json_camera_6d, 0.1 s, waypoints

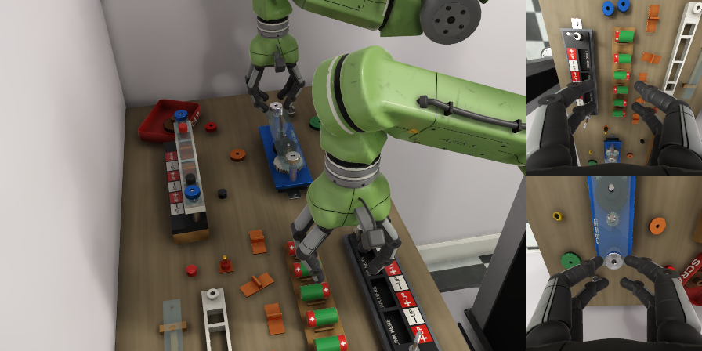R 23 -155 1077, 3 75 66, -99 13 -10, 29, tips 18 -23 147, 18 23 147, -18 16 144, -18 -17 145. L 102 108 681, 3 75 66, -98 14 -11, 55, tips 18 36 146, 18 -36 146, -18 -36 147, -18 36 146. Base. Camera 683, -3 -75 -66
{"right": {"position": [0.023, -0.155, 1.077], "rotation": [0.164, 0.645, -0.747, -0.986, 0.129, -0.105], "gripper": 0.029, "thumb": [0.018, -0.023, 0.147], "index": [0.018, 0.023, 0.147], "middle": [-0.018, 0.016, 0.144], "ring": [-0.018, -0.017, 0.145]}, "left": {"position": [0.102, 0.108, 0.681], "rotation": [0.171, 0.643, -0.746, -0.985, 0.138, -0.107], "gripper": 0.055, "thumb": [0.018, 0.036, 0.146], "index": [0.018, -0.036, 0.146], "middle": [-0.018, -0.036, 0.147], "ring": [-0.018, 0.036, 0.146]}, "base": [0.000, 0.000, 0.000]}

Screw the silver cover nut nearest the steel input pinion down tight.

{"right": {"position": [0.013, -0.152, 1.073], "rotation": [0.734, 0.428, -0.528, -0.679, 0.498, -0.539], "gripper": 0.029, "thumb": [0.018, -0.023, 0.147], "index": [0.018, 0.023, 0.147], "middle": [-0.018, 0.021, 0.146], "ring": [-0.018, -0.022, 0.146]}, "left": {"position": [0.103, 0.108, 0.681], "rotation": [0.179, 0.645, -0.743, -0.983, 0.145, -0.111], "gripper": 0.055, "thumb": [0.018, 0.035, 0.146], "index": [0.018, -0.036, 0.147], "middle": [-0.018, -0.036, 0.147], "ring": [-0.018, 0.036, 0.147]}, "base": [-0.001, 0.000, 0.000]}
